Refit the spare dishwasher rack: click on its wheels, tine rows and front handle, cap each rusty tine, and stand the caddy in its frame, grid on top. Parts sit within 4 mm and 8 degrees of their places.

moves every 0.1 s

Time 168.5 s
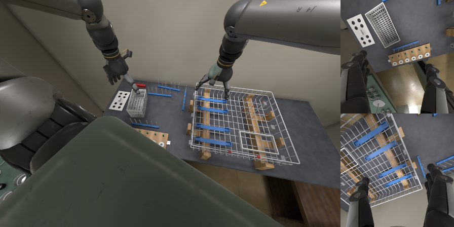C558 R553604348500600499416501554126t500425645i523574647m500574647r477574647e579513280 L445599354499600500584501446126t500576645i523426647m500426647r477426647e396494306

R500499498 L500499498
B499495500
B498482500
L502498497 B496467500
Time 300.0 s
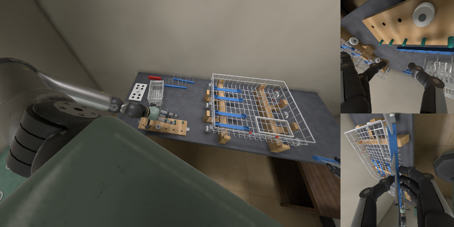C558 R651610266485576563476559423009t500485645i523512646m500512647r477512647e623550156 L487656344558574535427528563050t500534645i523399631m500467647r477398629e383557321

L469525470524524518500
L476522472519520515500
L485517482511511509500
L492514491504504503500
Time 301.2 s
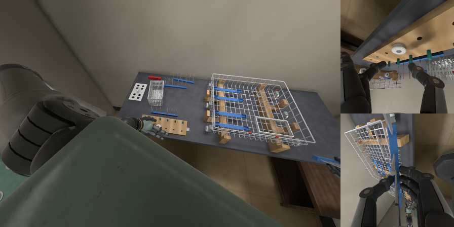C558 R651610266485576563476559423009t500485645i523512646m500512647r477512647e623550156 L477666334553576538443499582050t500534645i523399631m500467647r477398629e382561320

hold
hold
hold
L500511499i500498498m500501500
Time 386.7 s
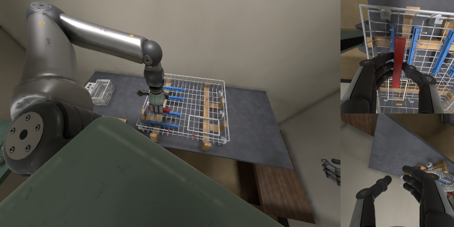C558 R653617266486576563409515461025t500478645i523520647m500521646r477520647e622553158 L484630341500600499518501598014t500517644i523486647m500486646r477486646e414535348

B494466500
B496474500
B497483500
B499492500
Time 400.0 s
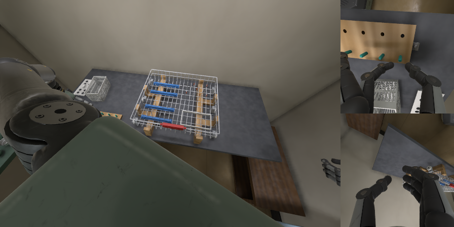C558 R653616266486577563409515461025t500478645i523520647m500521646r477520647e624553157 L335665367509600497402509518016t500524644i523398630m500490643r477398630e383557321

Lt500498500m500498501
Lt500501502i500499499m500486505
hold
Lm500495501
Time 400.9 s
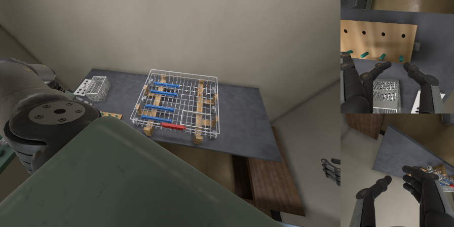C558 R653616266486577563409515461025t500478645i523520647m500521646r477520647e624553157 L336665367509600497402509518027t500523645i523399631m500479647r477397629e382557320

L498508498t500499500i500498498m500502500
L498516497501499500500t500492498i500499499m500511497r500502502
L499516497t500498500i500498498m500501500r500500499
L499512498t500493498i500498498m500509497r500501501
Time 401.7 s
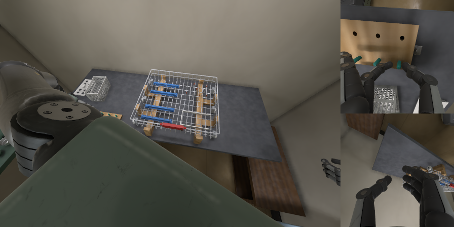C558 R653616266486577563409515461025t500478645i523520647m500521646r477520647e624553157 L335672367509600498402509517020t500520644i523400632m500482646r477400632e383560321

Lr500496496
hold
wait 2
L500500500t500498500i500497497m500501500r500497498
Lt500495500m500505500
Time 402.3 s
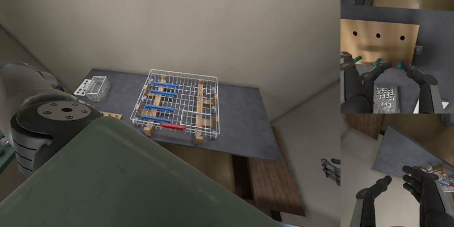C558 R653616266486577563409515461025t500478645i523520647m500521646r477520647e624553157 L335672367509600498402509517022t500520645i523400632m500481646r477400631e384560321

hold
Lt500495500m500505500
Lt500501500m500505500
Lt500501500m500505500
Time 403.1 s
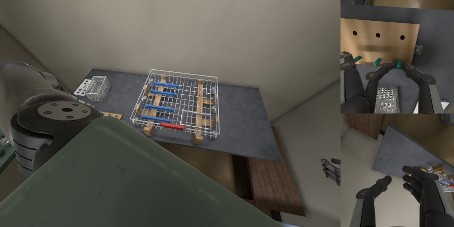C558 R653616266486577563409515461025t500478645i523520647m500521646r477520647e624553157 L335672367509600498402509517009t500518645i523401632m500492647r477398629e384560321

Lt500497499i500497497m500503498
Lt500493498i500499499m500507496r500504503
Lt500489496i500503502m500511494r500506505
Li500505504r500506505
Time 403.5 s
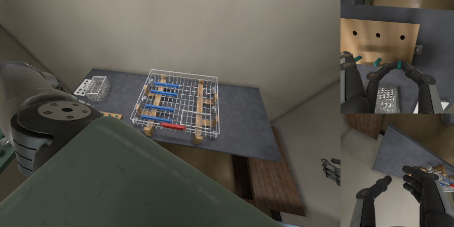C558 R653616266486577563409515461025t500478645i523520647m500521646r477520647e624553157 L335672367509600498402509517006t500517645i523403634m500494646r477400631e384560321

Li500506504m500511495r500506505
Lt500492497i500504503r500506505
Lr500507505
Lr500507504
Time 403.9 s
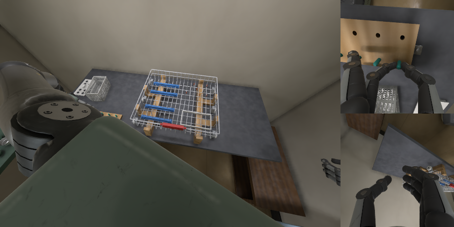C558 R653616266486577563409515461025t500478645i523520647m500521646r477520647e624553157 L335672367509600498402509517005t500516644i523411640m500494646r477407637e384560321

Li500500499r500507504
L500498499r500507504
L500496499r500507504
L500493499i500498499r500507504
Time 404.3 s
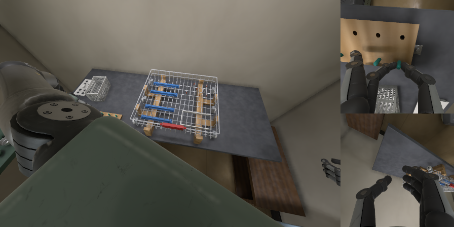C558 R653616266486577563409515461025t500478645i523520647m500521646r477520647e624553157 L335672367509600498402509517005t500516644i523415642m500493646r477415642e384560321

L500488499
L502483500r500504502
L511480501
L523480501500502500500
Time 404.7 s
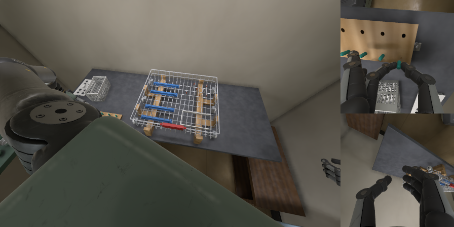C558 R653616266486577563409515461025t500478645i523520647m500521646r477520647e624553157 L337666368508600498402509517005t500516644i523412641m500493646r477421645e382556320

L540479502500505500500
L552477503500506500500
L559476504500507500500
L560478504500508500500
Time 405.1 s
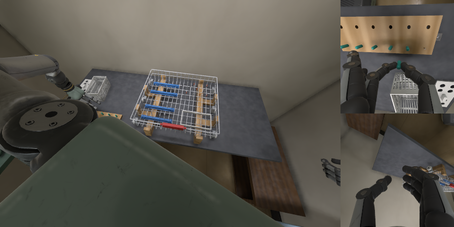C558 R653616266486577563409515461025t500478645i523520647m500521646r477520647e624553157 L358656369508600498404508526005t500516644i523412640m500493646r477421645e375548309

L561479505499508500500
L562480506499507499500
L562480505500507499500
L562480504500507499500
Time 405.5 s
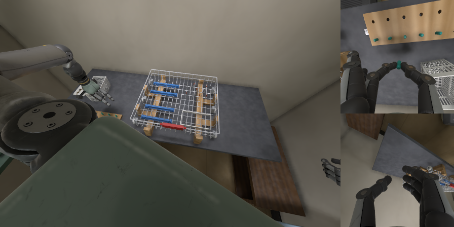C558 R653616266486577563409515461025t500478645i523520647m500521646r477520647e624553157 L386648372507600497407508537005t500516644i523412640m500494646r477421645e374546307

L560480504499507499500
L561481504499507500500
L562481505500508500500
L558482504500507499500
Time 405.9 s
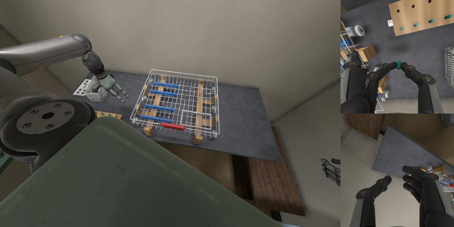C558 R653616266486577563409515461025t500478645i523520647m500521646r477520647e624553157 L413639375507600496412508547005t500516644i523412640m500494646r477421645e378548315

L541487502499505499500
L523493501
L514496500500502500500
L513496500
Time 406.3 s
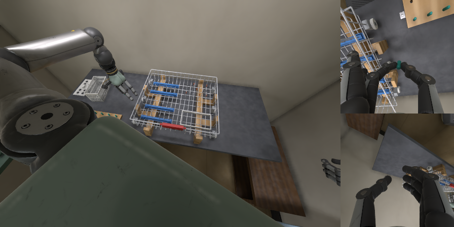C558 R653616266486577563409515461025t500478645i523520647m500521646r477520647e623553157 L426635376507600495415509551005t500516644i523411640m500494646r477421645e382549320

L514496501500502499500
L514497501
L514497500500502500500
L514496500500502500500
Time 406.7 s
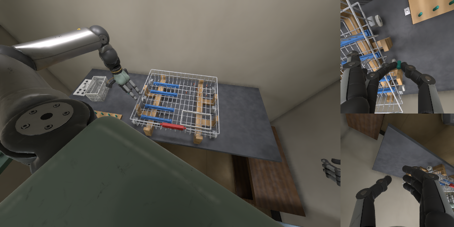C558 R653616266486577563409515461025t500478645i523520647m500521646r477520647e624553157 L432634376507600495416509554005t500516644i523411640m500494646r477421645e384550324

L519494501500502500500e509500511
L538491503500504500500e519497523
Re501500500 L556489505500507500500e532482532
L567487506500508500500e541474537
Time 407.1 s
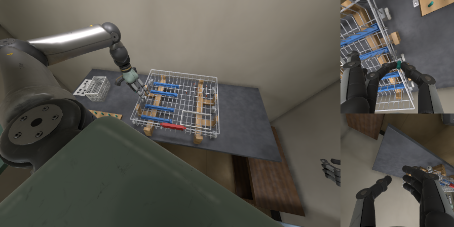C558 R653617266486577563409515461025t500478645i523520647m500521646r477520647e624553157 L447632378508600494419510558005t500516644i523411640m500494646r477421645e392548332

L571487506500508500500e550470538
L567490506500508500500e552474533
L562494504500507500500
L562496504500507499500
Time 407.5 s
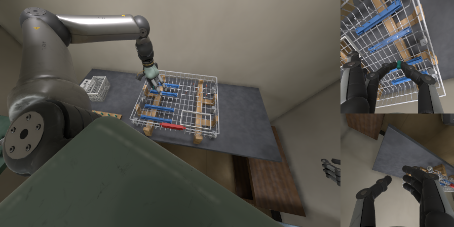C558 R653617266486577563409515461025t500478645i523520647m500521646r477520647e623553157 L477627381506600493427509568005t500516644i523411640m500494646r477421645e413537346

L563498504500508499500
L563499505500508499500
L565500506500507499500
L564502506500507499500
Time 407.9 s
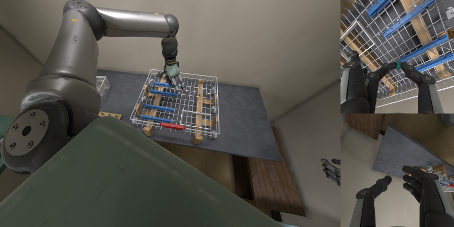C558 R653616266486577563409515461025t500478645i523520647m500521646r477520647e623553157 L506627383506600492435510575005t500516644i523411640m500494646r477421645e439535354

L559505504500507499500e562501504
L547510503501507499500e552504500
L531515503501505499500e537510499
L513518501e521510499
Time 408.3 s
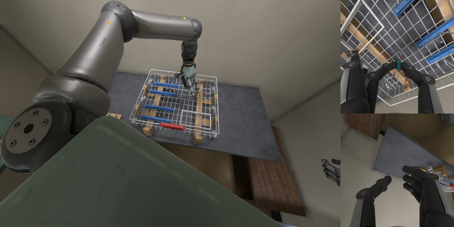C558 R652617266486577563409515461025t500478645i523520647m500521646r477520647e622553157 L526632385506599491443510581005t500516644i523411640m500494646r477421645e461538355

L502515500500501499500e508508500
L497508500
hold
hold
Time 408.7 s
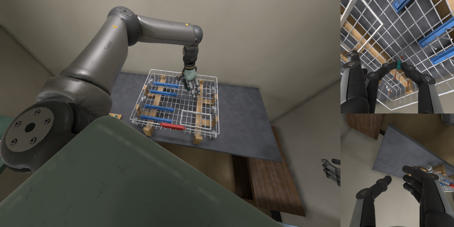C558 R653616266486577563409515461025t500478645i523520647m500521646r477520647e623553156 L528636385506599491444511582005t500516644i523411640m500494646r477421645e463539355

hold
hold
L498499500
L497499501
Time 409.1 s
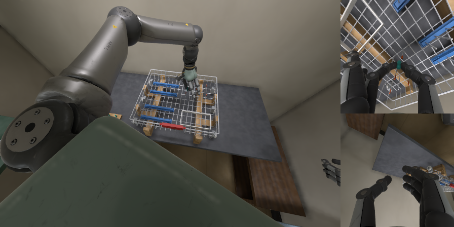C558 R652616266486576563409515461025t500478645i523520647m500521646r477520647e623553156 L528636385506599491444511582005t500516644i523411640m500494646r477421645e463539355

L496499501
hold
hold
L498500499
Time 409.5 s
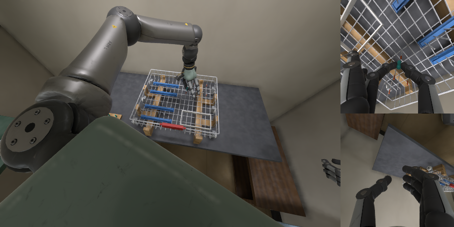C558 R653616266486576563409515461025t500478645i523520647m500521646r477520647e623553156 L527636386506599491443511582005t500516644i523411640m500494646r477421645e463539355

L497502499502500499500
L495505499503500498500
L494506499503500497500
L495505499503500497500
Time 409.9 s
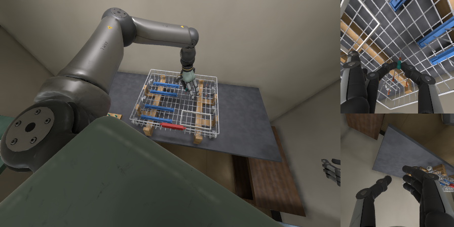C558 R652616266486576563409515461025t500478645i523520647m500521646r477520647e623553156 L526638386509599495444509582005t500516644i523411640m500494646r477421645e458540356

hold
hold
hold
hold
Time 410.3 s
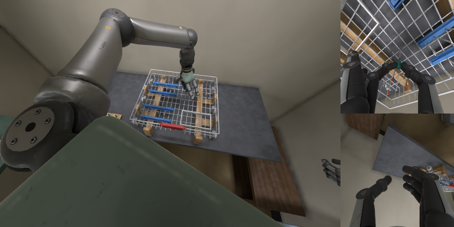C558 R653616266486576563409515461025t500478645i523520647m500521646r477520647e623553157 L526639386510599496444509582005t500516644i523411640m500494646r477421645e457541356

hold
hold
L498500499
L500501499
L500502500
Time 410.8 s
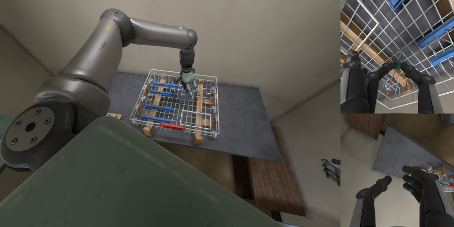C558 R653616266486577563409515461025t500478645i523520647m500521646r477520647e623553156 L526639386510599496444509582005t500516644i523411640m500494646r477421645e457541356

L499504500
L498505500
L498504499
L498504499
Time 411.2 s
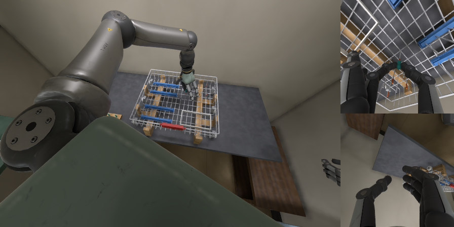C558 R653616266486577563409515461025t500478645i523520647m500521646r477520647e623553156 L526641386510599496444509582005t500516644i523411640m500494646r477421645e457542356

L498504499
L498504500
L499504500
hold
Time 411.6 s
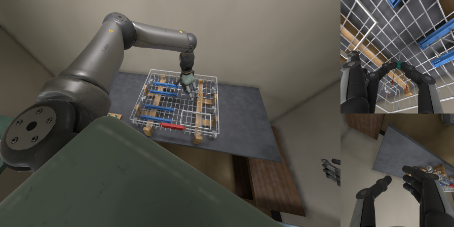C558 R653616266486576563409515461025t500478645i523520647m500521646r477520647e623553156 L526643386510599496444509582005t500516644i523411640m500494646r477421645e458543356

L498500499
hold
hold
L498502499t500489496i500499499m500513494
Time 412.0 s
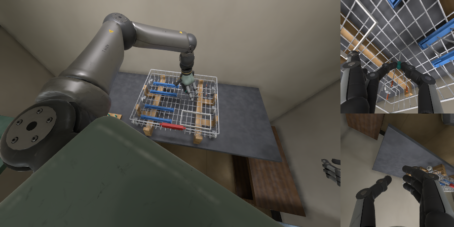C558 R652616266486577563409515461025t500478645i523520647m500521646r477520647e623553156 L526643386510599496444509582005t500516644i523411640m500494646r477421645e458543356

L498505499t500482492i500498499m500523487r500498499
L498506499t500478489m500529482r500499499
L498506499i500498499m500530481
L498507499r500501500
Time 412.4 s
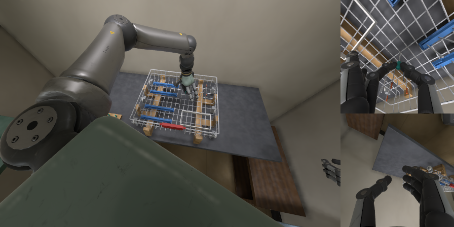C558 R652616266486576563409515461025t500478645i523520647m500521646r477520647e623553156 L526645386510599496444509582003t500514644i523410640m500494646r477421644e458545356

L498507498i500501500
Lr500501501
hold
L498506499499500500500
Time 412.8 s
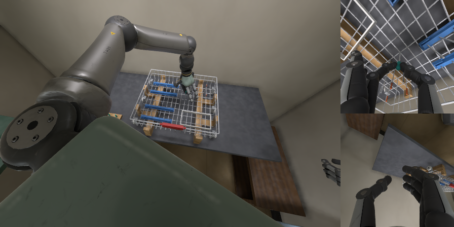C558 R653616266486576563409515461025t500478645i523520647m500521646r477520647e623553157 L526646386510599497444508582003t500514644i523415643m500494645r477421645e458545356

hold
hold
L498502498
L498499498t500485493i500496498m500523487
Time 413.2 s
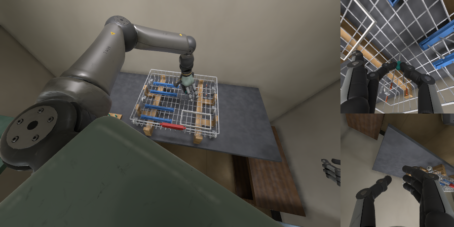C558 R653616266486576563409515461025t500478645i523520647m500521646r477520647e623553157 L526646386510599496444509582003t500514643i523416643m500494646r477422645e458545356

Lt500495498i500499499m500509497
L498500498t500501500i500499500m500500501
Li500501501m500499500
Li500503502
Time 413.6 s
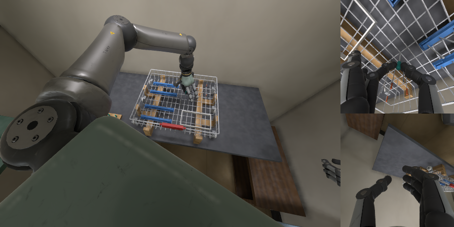C558 R653616266486576563409515461025t500478645i523520647m500521646r477520647e623553156 L526646386510599496444509582007t500516644i523415642m500492646r477422645e458545356

Lt500500499i500503502m500499499
Lt500503500i500497498m500496500r500496498
Lt500507500i500492495m500489500r500489494
Lt500509501i500491494r500486492
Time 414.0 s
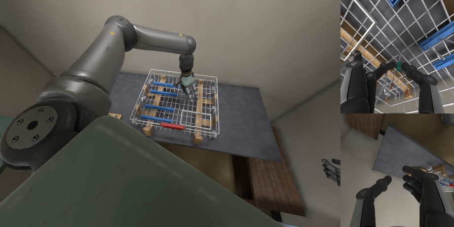C558 R653616266486576563409515461025t500478645i523520647m500521646r477520647e623553156 L526646385510599496444509582016t500520644i523413642m500486646r477416642e458545356

Lt500507501i500487491r500486492
Lt500502501i500491494r500487491
Lr500489492
Lt500498500i500492493
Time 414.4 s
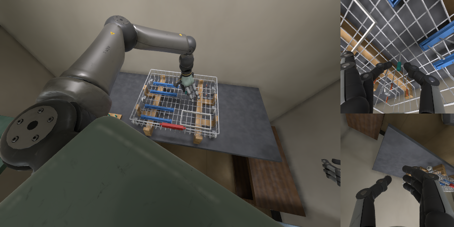C558 R653616266486576563409515461025t500478645i523520647m500521646r477520647e623553156 L526646386510599496444509582025t500524645i523404635m500481646r477400632e458545356

Lt500497500r500496496
Li500494495r500497497
hold
L498496500
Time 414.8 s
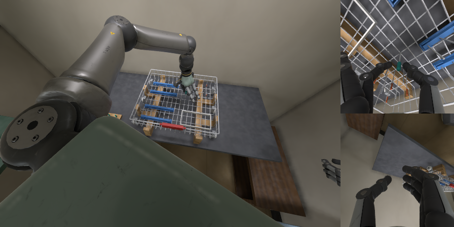C558 R653616266486576563409515461025t500478645i523520647m500521646r477520647e623553156 L526646386510599496444509582023t500521645i523397629m500481646r477401632e458545356

L497492499
L492486498r500496496
L484482498t500502500m500498500
L466481496500497500500
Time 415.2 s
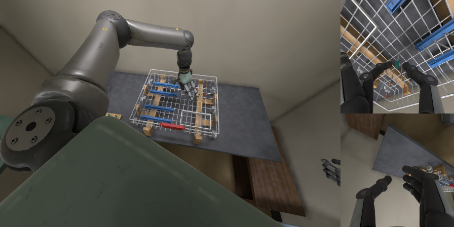C558 R652616266486576563409515461025t500478645i523520647m500521646r477520647e622553156 L521639385510599496443509582024t500522645i523397629m500480646r477400632e453542356

L449483494499494500500
L438487493499492500500e444492492
Re502498503 L435491492499492501500e444494488
L435493492499492501500e443498484
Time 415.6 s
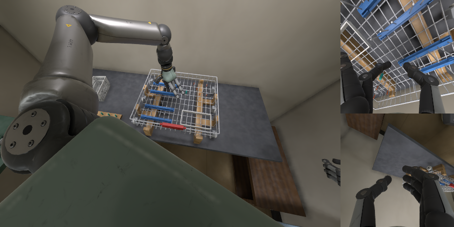C558 R653616266486576563409515461025t500478645i523520647m500521646r477520647e623553156 L495634382510599497434509575027t500523645i523397629m500479646r477400632e429539352

L436494492499492501500
L435496492499492501500
L436496493499492500500
L434497492499492500500
